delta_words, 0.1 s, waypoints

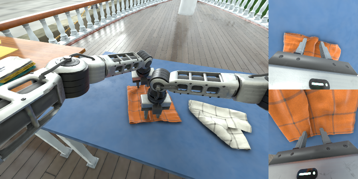R 79 450 283, -2 100 -1, 100 2 8, 44. L 50 449 482, 6 96 28, 99 -9 7, 44. Base. Head 2 45. Camera 1272, 0 71 71, 100 0 0

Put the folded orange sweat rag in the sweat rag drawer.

R right 23 away 2 tipaway 0 L right 24 down 1 away 2 tipright 1 E498501
